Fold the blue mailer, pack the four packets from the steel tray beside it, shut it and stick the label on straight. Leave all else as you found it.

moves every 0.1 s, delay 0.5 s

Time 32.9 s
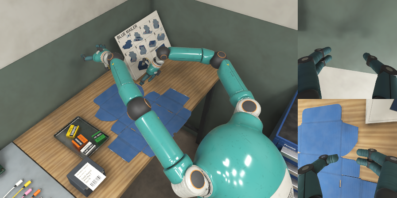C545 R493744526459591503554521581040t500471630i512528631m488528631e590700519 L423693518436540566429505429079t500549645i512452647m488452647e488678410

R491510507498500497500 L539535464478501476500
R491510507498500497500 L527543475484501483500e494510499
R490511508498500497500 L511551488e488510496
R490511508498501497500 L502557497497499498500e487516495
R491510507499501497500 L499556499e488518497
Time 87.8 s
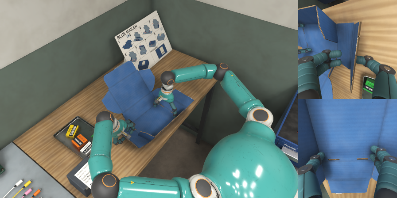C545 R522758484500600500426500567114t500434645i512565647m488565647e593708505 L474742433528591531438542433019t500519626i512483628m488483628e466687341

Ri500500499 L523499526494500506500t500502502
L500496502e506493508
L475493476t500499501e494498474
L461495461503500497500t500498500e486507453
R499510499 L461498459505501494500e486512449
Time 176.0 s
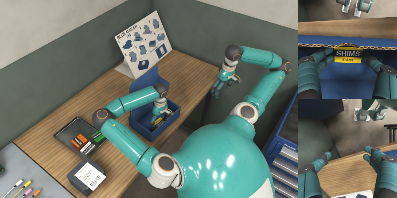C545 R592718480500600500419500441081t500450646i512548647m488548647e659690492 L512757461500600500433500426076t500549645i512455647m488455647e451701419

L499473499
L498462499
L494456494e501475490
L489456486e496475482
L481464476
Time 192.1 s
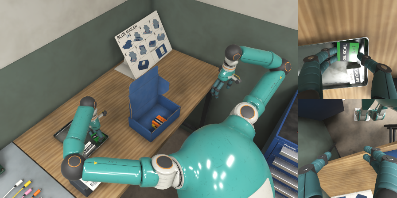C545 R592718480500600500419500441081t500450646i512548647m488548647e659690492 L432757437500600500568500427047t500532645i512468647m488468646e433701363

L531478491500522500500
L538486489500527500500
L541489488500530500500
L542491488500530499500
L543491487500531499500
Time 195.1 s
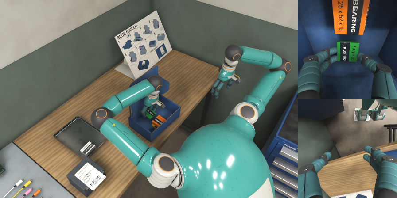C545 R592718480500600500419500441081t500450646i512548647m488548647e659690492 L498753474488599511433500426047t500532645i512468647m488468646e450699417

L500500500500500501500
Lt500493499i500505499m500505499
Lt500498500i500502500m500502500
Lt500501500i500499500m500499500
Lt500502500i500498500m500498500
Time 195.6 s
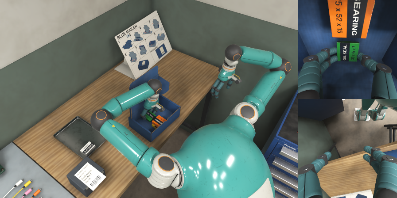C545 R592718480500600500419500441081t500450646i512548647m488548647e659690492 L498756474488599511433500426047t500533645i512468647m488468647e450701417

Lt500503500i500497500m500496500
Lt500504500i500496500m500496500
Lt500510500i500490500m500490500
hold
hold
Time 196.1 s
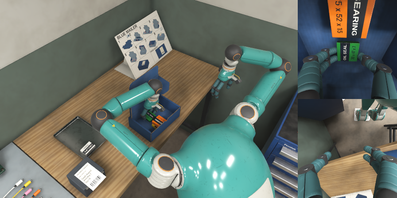C545 R592718480500600500419500441081t500450646i512548647m488548647e659690492 L498756474487598511433500426050t500534646i512467647m488467647e450701418

hold
L500499500
L500491500
L500481499
L501470497500500499500
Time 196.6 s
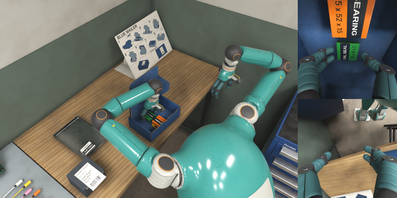C545 R592718480500600500419500441081t500450646i512548647m488548647e659690492 L498756474487598511433500426070t500544646i512458647m488457647e450701418

L504462493499500498500e503479495
L510463483497500496500e502479493
L515468472494500495500e500483492
L514474463493500494500e496487488
L509478459494500493500
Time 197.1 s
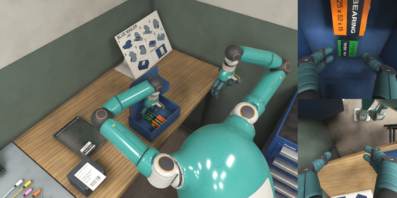C545 R592718480500600500419500441081t500450646i512548647m488548647e659690492 L498749473487599512433500426071t500545646i512457647m488457647e450698417

L497485458495499495500
L484490457496499497500
L473495457
L467498457499499499500
L464499459e480503442
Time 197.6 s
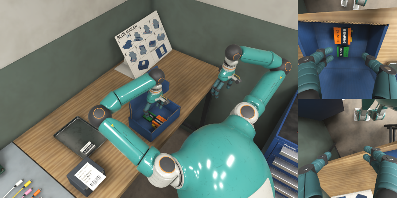C545 R592718480500600500419500441081t500450646i512548647m488548647e659690492 L505732457497600503433501426071t500545646i512457647m488457647e449689410

L462500462499499500500e485503439
L460501469499499500500
L456504476500498500500
L452507487500497500500
L448509494499497501500
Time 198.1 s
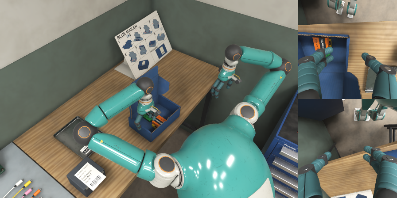C545 R592718480500600500419500441081t500450646i512548647m488548647e659690492 L491729434500600501434501425071t500545646i512457647m488457647e437690385

L446510498499497501500
L446510500500497501500
L445511500500497500500
L445511499500497500500
L445511500501496501500
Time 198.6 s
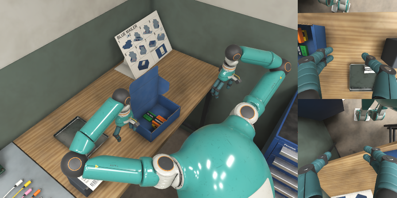C545 R592718480500600500419500441081t500450646i512548647m488548647e659691492 L466732423500600500437500422071t500545646i512457647m488457647e435694358

L448512500501496501500e501500495
L460522500e500502497
L474530500500499501500
L488523500
hold
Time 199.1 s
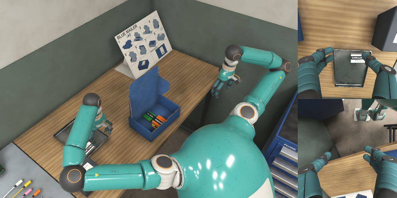C545 R592718480500600500419500441081t500450646i512548647m488548647e659691492 L439737422501600500441500419071t500545646i512457647m488457647e435697351

hold
hold
hold
hold
L498511498
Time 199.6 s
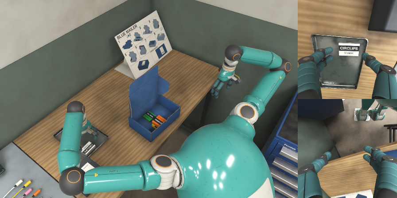C545 R592718480500600500419500441081t500450646i512548647m488548647e659690492 L424748421501600500444500417071t500545646i512457647m488457647e435699349

L497521496
L498522497
L500517499
L500510500
hold
hold
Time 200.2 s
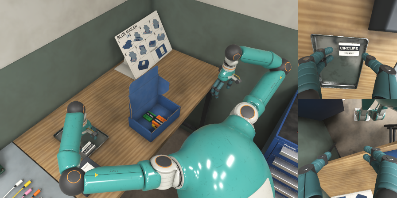C545 R592718480500600500419500441081t500450646i512548647m488548647e659690492 L424749421500600500444500417071t500545646i512457647m488457647e435699348

hold
Lt500495500i500505500m500505500
hold
Li500505500m500505500
Lt500495500i500505500m500505500
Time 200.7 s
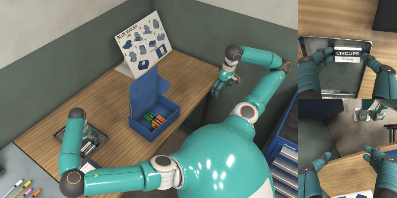C545 R592718480500600500419500441081t500450646i512548647m488548647e659690492 L423757421500600500444500417070t500544646i512457647m488457647e435701347

Lt500500499i500505500m500505500
Lt500499500i500501500m500501500
Lt500495499i500503499m500503499
Lt500490499i500504499m500504499
Lt500489499i500506499m500506499
Li500507499m500507499
Li500508499m500508499
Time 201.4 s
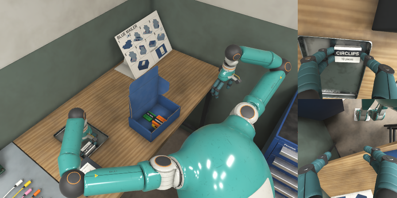C545 R592718480500600500419500441081t500450646i512548647m488548647e659690492 L423757420500600500444500417061t500541645i512462647m488462647e435701347

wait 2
L500484500
L502467500
L508460501
L517463501500501500500
L532472501500502500500
L545483501500502500500
L552488502500503500500
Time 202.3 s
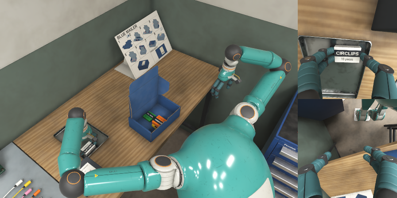C545 R592718480500600500419500441081t500450646i512548647m488548647e659690492 L423752420500600500444500417059t500538645i512462646m488462646e436699347

L553490502499503500500e499494510
L553490502499503500500
L553490502500503499500
L553490502500503499500
L552490503500503499500
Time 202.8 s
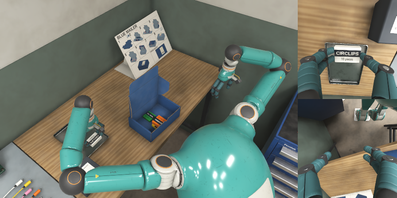C545 R592718480500600500419500441081t500450646i512548647m488548647e659690492 L436738421500600501442500419059t500538645i512462646m488462646e436697348

L550492508500503499500
L548494515500503499500e503490546
L543496524e508489553
L539498531499501500500
L536501538500501500500
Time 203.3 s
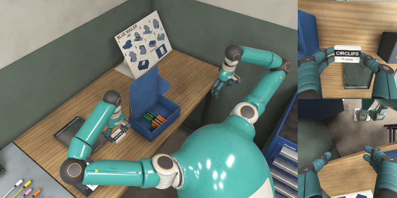C545 R592718480500600500419500441081t500450646i512548647m488548647e659690492 L465732422499600500437500422059t500538645i512462646m488462646e435694358

L535502541
L533503542501501499500
L528504542501501500500e523498544
L517509542502501501500e521500535
L506514542503501502500
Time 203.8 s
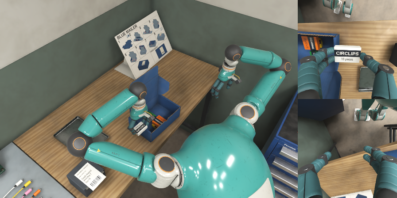C545 R592718480500600500419500441081t500450646i512548647m488548647e659690492 L491729435499600499434499425059t500538645i512462646m488462646e439690390

L493520541504500503500
L485526537504500504500
L486535525503500503500
L492540514
L497532505
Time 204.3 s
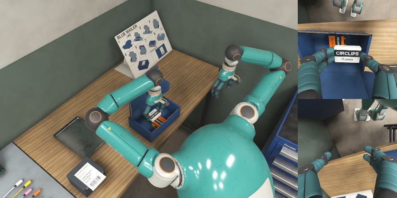C545 R592718480500600500419500441081t500450646i512548647m488548647e659690492 L505732455498600500433499426059t500538645i512462646m488462646e448689410

L499520501501500500500e497508499
L500509499e498501498
hold
hold
hold
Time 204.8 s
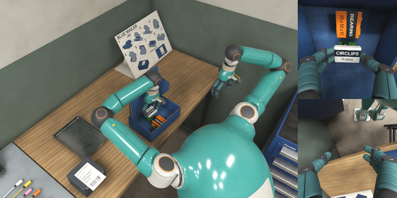C545 R592718480500600500419500441081t500450646i512548647m488548647e659690492 L500747472494600505433499426059t500538645i512462646m488462646e450698417

Lt500493499i500506500m500505500
L500500500t500498500i500502500m500502500
Lt500501500i500499500m500499500
Lt500502500i500498500m500498500
Lt500503500i500497500m500497500
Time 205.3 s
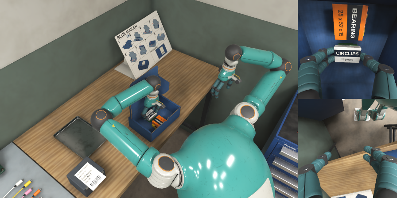C545 R592718480500600500419500441081t500450646i512548647m488548647e659690492 L500753472494600506433500426059t500538645i512462646m488462646e450700417

Lt500504500i500496500m500496500
Lt500507500i500493500m500493500
Li500495500
Lm500496500
hold
L500499500i500499500
L500492500
